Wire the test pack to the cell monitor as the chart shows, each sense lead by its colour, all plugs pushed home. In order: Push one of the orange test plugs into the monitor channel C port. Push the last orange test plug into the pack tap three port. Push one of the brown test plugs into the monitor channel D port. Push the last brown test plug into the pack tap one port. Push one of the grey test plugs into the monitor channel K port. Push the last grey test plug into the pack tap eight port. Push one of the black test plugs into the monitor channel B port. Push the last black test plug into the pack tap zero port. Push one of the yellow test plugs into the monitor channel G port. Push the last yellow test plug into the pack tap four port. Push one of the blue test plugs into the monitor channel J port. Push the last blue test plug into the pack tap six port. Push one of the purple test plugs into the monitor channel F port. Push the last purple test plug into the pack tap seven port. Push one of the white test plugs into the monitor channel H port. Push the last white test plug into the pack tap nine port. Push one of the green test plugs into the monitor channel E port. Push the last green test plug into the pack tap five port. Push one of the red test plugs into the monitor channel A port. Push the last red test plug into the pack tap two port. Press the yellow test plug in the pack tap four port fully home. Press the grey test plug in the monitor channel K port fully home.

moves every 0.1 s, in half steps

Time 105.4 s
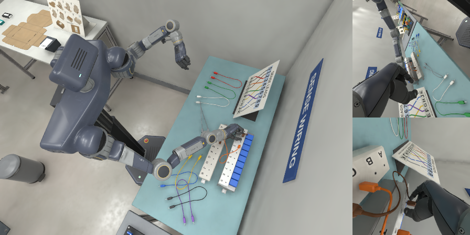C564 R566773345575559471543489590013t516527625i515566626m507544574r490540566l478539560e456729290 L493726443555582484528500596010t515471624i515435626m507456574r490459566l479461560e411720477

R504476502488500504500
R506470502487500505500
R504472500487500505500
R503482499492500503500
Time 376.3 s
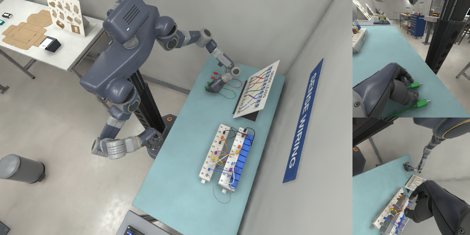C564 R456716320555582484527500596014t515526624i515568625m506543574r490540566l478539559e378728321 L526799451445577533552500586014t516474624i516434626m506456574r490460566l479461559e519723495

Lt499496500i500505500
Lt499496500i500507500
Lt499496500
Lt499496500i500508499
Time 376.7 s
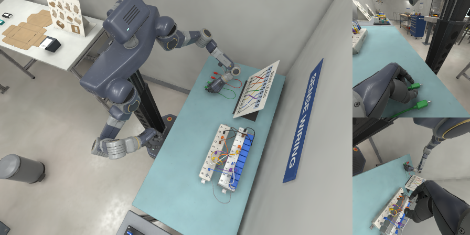C564 R456716320555582484527500596014t515526624i515568625m506543574r490540566l478539559e378728321 L526799451445576533552500586007t516469624i516438627m506456574r490460566l479461559e519723495

Lt499496500i500509499
Lt499496500
Lt499496499i501506498
Lt500487495i502514494m500500497r500499498l500499498
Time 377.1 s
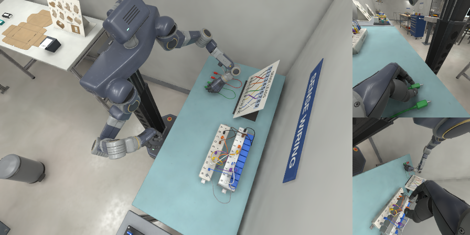C564 R456716320555582484527500596014t515526624i515568625m506543574r490540566l478539559e378728321 L526799451445576533552500586003t516467625i516442627m506456574r490460566l479461559e519723495

Lt501479492i504522490r500500497l501500497
Lt501478491i504522490m500500497r500500497l501499497
Lt501477491i504522490m500500497r500500497l501499498
Lm500500497r500500497l500500498
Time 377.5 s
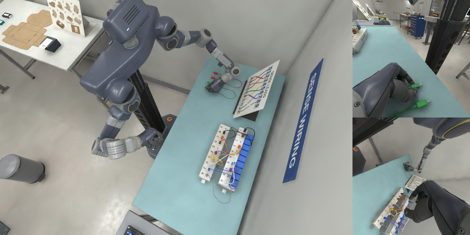C564 R457716320555582484527500596014t515526624i515568625m506543574r490540566l478539559e378728321 L526800451445576533552500586001t516466624i516444625m506456571r490460563l479460556e519723495

Lt501478492m500500497r500500497l500500498
hold
Li503523490m500500497r500499497l500499498
L498490504498500499500
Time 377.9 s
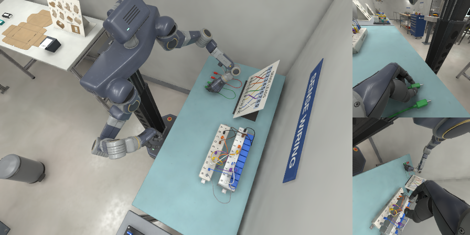C564 R457716320555582484527500596014t515526624i515568625m506543574r490540566l478539559e378728321 L526800451445576533552500586001t517465624i517444626m506456567r490460559l479460553e519723495

L498466504496500498500m500500497r500499498l500499498
L501440503489502495500t501482493i504520491m500500497r500499498l500499498
L503424503479504489500t500488496i502513495
L505418504470504488500t500489497i502512496m500499498r499499499
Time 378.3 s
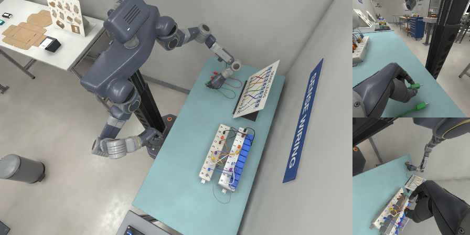C564 R457716320555582484527500596014t515526624i515568625m506543574r490540566l478539559e378728321 L527789452449582527553505585001t516466624i516444626m506456563r490458556l478458551e517718503

L507418503467502486500r499498499
L511420505467502486500t501486496i502514495
L514420503465502486500t502484494i503516493r500499500e470488531
L516420502465502486500t502481493i503519492e472492525
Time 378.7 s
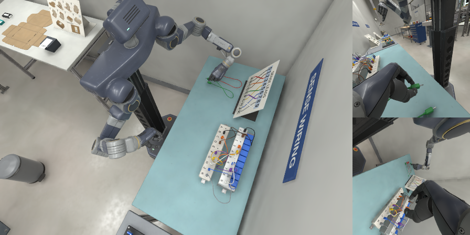C564 R457716320555582484527500596014t515526624i515568625m506543574r490540566l478539559e378728321 L529773452457590509556519581002t515466624i516443626m506455562r490457556l478458551e510714512

L516418504465502486500t503479492i504520491
L516418504465502486500t503478491i505522490
L516418502465500486500i504522490e484470524
L516416502467498484500e486466523
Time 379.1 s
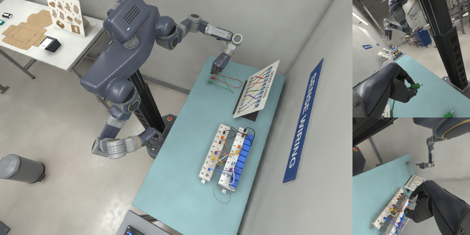C564 R457716320555582484527500596014t515526624i515568625m506543574r490540566l478539559e378728321 L534753451469593481560534572001t516466624i516444626m506455562r490457556l478458551e505710517

L516414502467498484500
L516414502466498484500
L518414503466496484500
L518412503466494484500
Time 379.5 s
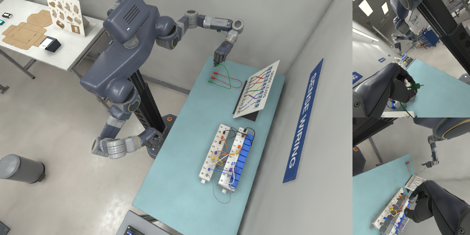C564 R457716320555582484527500596014t515526624i515568625m506543574r490540566l478539559e378728321 L539734451482589457564544564001t516465624i518444626m506455562r490457556l478458551e501707520

L519408501466494484500
L519406501467494484500
L519404501467492484500
L520404499467488484500
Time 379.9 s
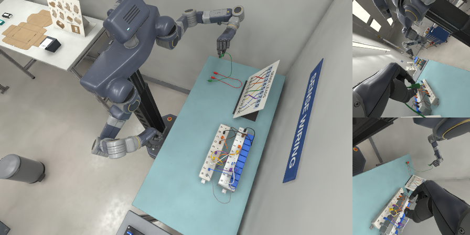C564 R457716320555582484527500596014t515526624i515568625m506543574r490540566l478539559e378728321 L544713450494577436566551555001t516465624i518444626m506455562r490457556l478458551e500705521

L519404497467486484500
L511408489468486483500
L501416477468484483500
L484432459470482483500t504479492i502523490e481540494
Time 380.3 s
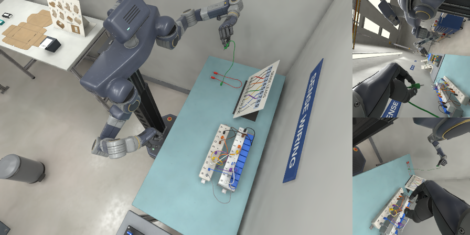C564 R457716320555582484527500596014t515526624i515568625m506543574r490540566l478539559e378728321 L548693447511559420567555550001t516465624i518444626m506455562r490457556l478458551e498706522

L464454440472480484500e468560489
L446474426476480486500
L436488418477480486500
L434500414480482490500
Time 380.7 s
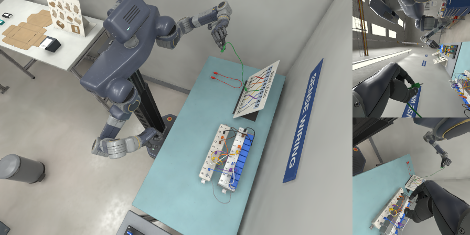C564 R457716320555582484527500596014t515526624i515568625m506543574r490540566l478539559e378728321 L539685431529541414566557549001t518466624i516444626m506455562r490457556l478458551e490719520

L432504412484484491500
L432504412486490492500
L434504414488496493500
L435506415490506494500t500478492i504522490
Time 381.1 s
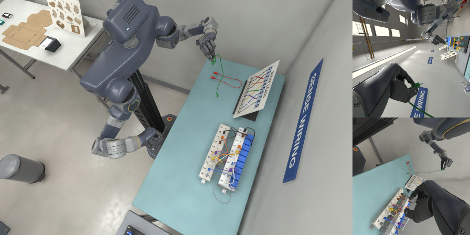C564 R457716320555582484528500596014t515526624i515568625m506543574r490540566l478539559e378728321 L526685414538531413565558549001t519466624i516444626m506455562r490457556l478458551e485728515

L438506414492514494500
L440506415493520497500
L440508415493524497500
L440514415493522497500e572500461
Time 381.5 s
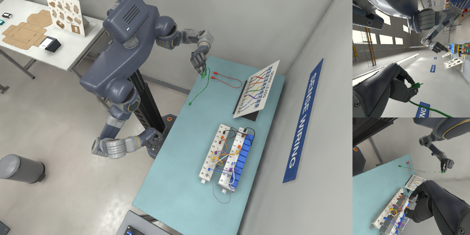C564 R457716320555582484528500596014t515526624i515568625m506543574r490540566l478539559e378728321 L511686393527524407573559536001t519465624i517444626m506455562r490457556l478458551e496730509

L439526417493518497500
L447548429493510497500
L458576448493498497500
L471592466496484498500
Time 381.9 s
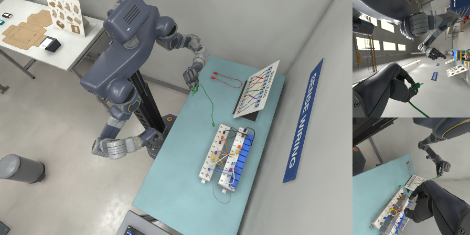C564 R457716320555582484527500596014t515526624i515568625m506543574r490540566l478539559e378728321 L501696378521517404576559528001t519465624i517444626m506455562r490457556l478458551e499737500

L480592481500474500500t499479491i503523489e411530511
L487586488504468500500e435504527
L496578490510464497500e468490526
L502568486513466499500e514480519
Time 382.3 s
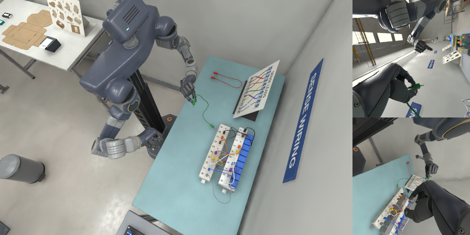C564 R456716320555582484527500596014t515526624i515568625m506543574r490540566l478539559e378728321 L499714374544519412567558546001t516466624i519444626m506455562r490457556l478458551e484741503

L505554483513470501500e587458510
L508546481513472501500t504478492e635448486
L514544477517470501500e628466451
L517542475520470499500e585496431
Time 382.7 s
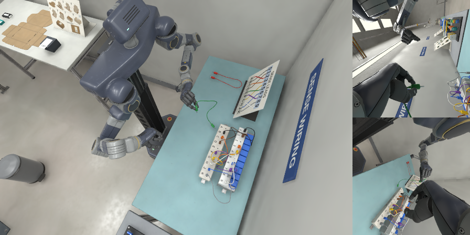C564 R457716320555582484528500596014t515526624i515568625m506543574r490540566l478539559e378728321 L502725370562527426554553565001t515466624i519444626m506455562r490457556l478458551e506733499

L509528484515482500500
L500510496
Lt505481494i501519492
Lt505487496i499512495
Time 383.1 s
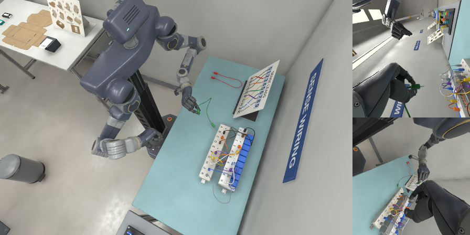C564 R456716320555582484527500596014t515526624i515568625m506543574r490540566l478539559e378728321 L503729367568532434549548573001t515466624i519444626m506455562r490457556l478458551e511734493

Lt504490497i498510496
hold
Li501510496
Lt500490497
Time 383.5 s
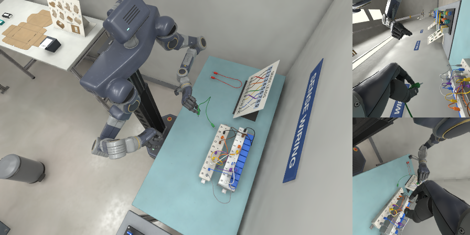C564 R457716320555582484527500596014t515526624i515568625m506543574r490540566l478539559e378728321 L504729367568532434549548573002t519466624i516443626m506455562r490457556l478458551e511734493

L498498504
hold
hold
hold
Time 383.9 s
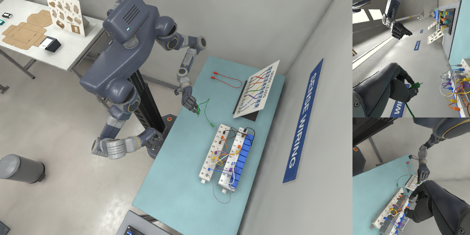C564 R457716320555582484527500596014t515526624i515568625m506543574r490540566l478539559e378728321 L504729368568532433549548573002t519466624i516443625m506455562r490457556l478458551e511734493

hold
Lt499490497
L500502500500498500500
L511516485508488501500
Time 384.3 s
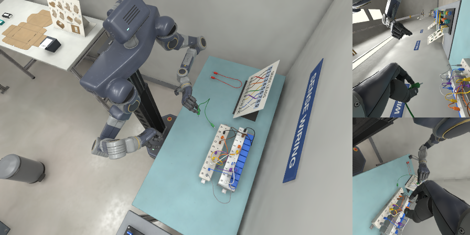C564 R457716320555582484527500596014t515526624i515568625m506543574r490540566l478539559e378728321 L504729367568532434549548573002t518466624i516443625m506455562r490457556l478458551e511734493

L523534464521478502500
L532550448527478502500t499489497i502512496
L538560438529484503500t499487496i503515495
L545562437528490505500t499484495i503517494
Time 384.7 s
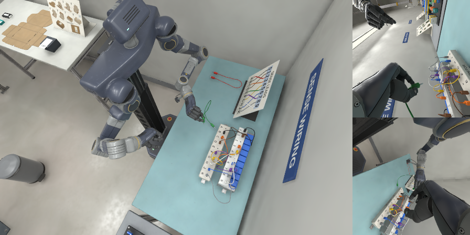C564 R457716320555582484528500596014t515526624i515568625m506543574r490540566l478539559e378728321 L511740357576544451536534587002t518466624i516443626m506455562r490457556l478458551e513741475

L548562435526496504500t500482494i503519493
L549564438522502505500t501480493i503521491e542476435
L548566440522506505500t501478491i504523489
L550570442522508505500
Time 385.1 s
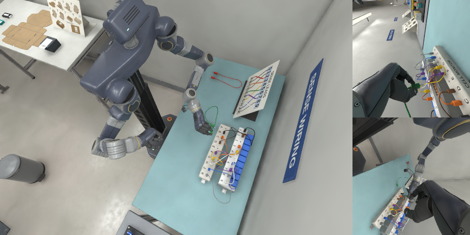C564 R457716320555582484528500596014t515526624i515568625m506543574r490540566l478539559e378728321 L521755343574555461535518592001t517466624i518444626m506455562r490457556l478458551e521737460

L546574445520510504500
L538582459517512505500t502478492
L530588475516512504500
L520576489510508502500
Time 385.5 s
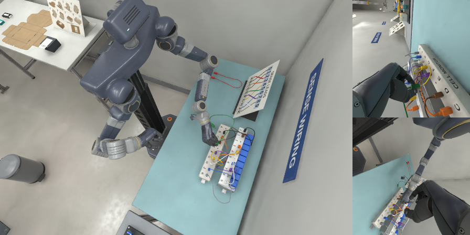C564 R457716320555582484528500596014t515526624i515568625m506543574r490540566l478539559e378728321 L530774333569563464542506591001t516466624i517444626m506455562r490457556l478458551e526731450

L510554497504504502500
L503530503t503480493i502520492
L501510503500502500500t502487496i501513495
Lt502490497i499510496
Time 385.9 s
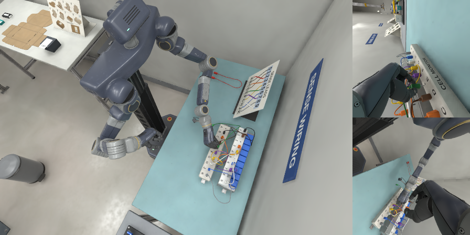C564 R456716320555582484527500596014t515526624i515568625m506543574r490540566l478539559e378728321 L531782333568564464543504590002t516466624i520444626m506455562r490457556l478458551e524733449

Li498511496
hold
L498498504
hold
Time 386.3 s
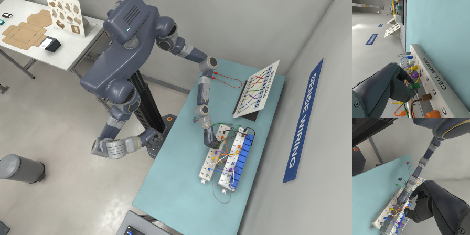C564 R457716320555582484527500596014t515526624i515568625m506543574r490540566l478539559e378728321 L531782333568564464544504590002t517466624i516443626m506455562r490457556l478458551e525733449

L497502503503500499500
L497504501507500499500e511484483
L497506501505500498500e509486484
L499508502e500498494
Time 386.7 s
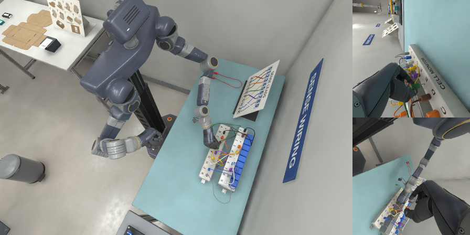C564 R457716320555582484527500596014t515526624i515568625m506543574r490540566l478539559e378728321 L531783333569564466544500590002t517466624i516443626m506455562r490457556l478458551e526731447

L498508504e496504498
L498506504e496504498
L498504504e498504499
Lt501489497i502512496e498502499
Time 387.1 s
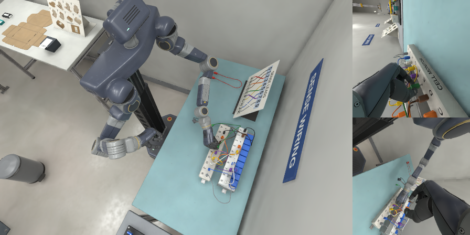C564 R456716320555582484527500596014t515526624i515568625m506543574r490540566l478539559e378728321 L531784333569564466544501590002t516466624i516443626m506455562r490457556l478458551e525732447

L501502503t502487496i503515495
Lt502484494i503517493
Lt502482494i503519492
Lt503477491i504523489m500500501
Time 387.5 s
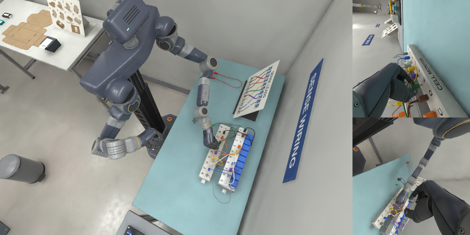C564 R456716320555582484527500596014t515526624i515568625m506543574r490540566l478539559e378728321 L531784333569564466544501590002t516466624i516444626m506455562r490457556l478458551e525732447

L503510508t505466483i507533481
L504520510t505463481i508536479
L507530514i508536478
L509536515
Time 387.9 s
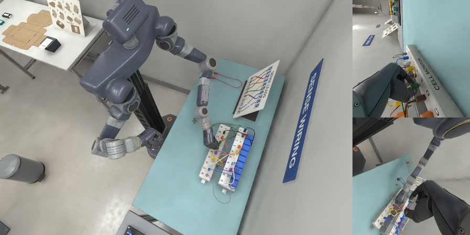C564 R456716320555582484528500596014t515526624i515568625m506543574r490540566l478539559e378728321 L531786333569563465545501589000t515464623i516443626m506455563r490457556l478458551e524733448

L509534515i508537478
Lt508467483i509539477
Lt507467483
L509518510
hold
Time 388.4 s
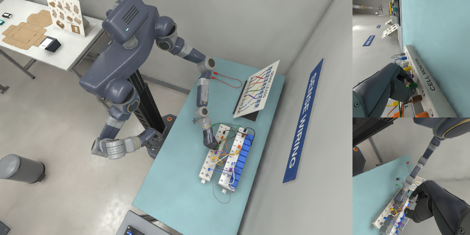C564 R456716320555582484527500596014t515526624i515568625m506543574r490540566l478539559e378728321 L531789334569563464545502589000t512461622i515440626m506455563r490457556l478458551e522735449

hold
L504508506502498501500t506474488i507534483
L499500502502500501500t502490497i502514496
L499498502500500500500t500501500i500499500
L499500502500500500500t500501500i500498500
